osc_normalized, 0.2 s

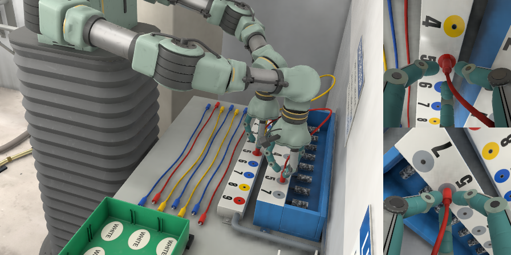R 647 -146 123, 1 0 -100, -42 91 0, 16, tips 0 -16 145, 13 9 145, -15 6 145. L 552 31 80, 1 0 -100, 76 65 1, 24, tips 0 20 146, 17 -10 147, -17 -10 147. Base. Camera 675 -996 730, -27 81 -52, 94 33 4

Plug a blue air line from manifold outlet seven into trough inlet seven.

[-0.004, 0.001, 0.283, 0.000, 0.000, 0.000, 0.78, 0.000, 0.000, 0.000, 0.006, 0.000, 0.003, -0.002, 0.010, 0.003, -0.005, -0.001, 0.302, 0.000, 0.000, 0.000, 0.66, 0.000, 0.000, 0.000, 0.000, 0.000, 0.000, 0.000, 0.000, 0.000, 0.000, 0.000, 0.000]
